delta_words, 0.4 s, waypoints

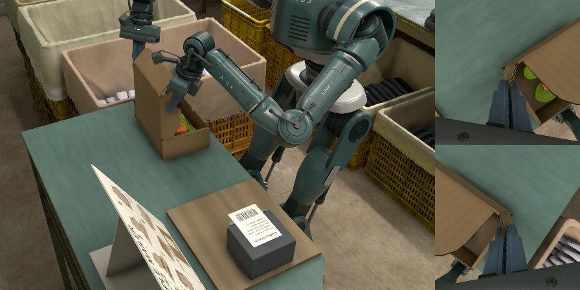R -227 775 1357, -12 93 -34, -97 -3 26, 1. L -107 776 1133, -36 93 10, 31 2 95, 1. Base. Camera 966, 1 62 78, 100 -2 0

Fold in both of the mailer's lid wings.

R right 12 down 2 near 3 tipnear 1 cw 18 tipleft 1 close 1 L right 4 down 2 away 11 tipaway 1 ccw 18 tipleft 1 close 1 B500500500
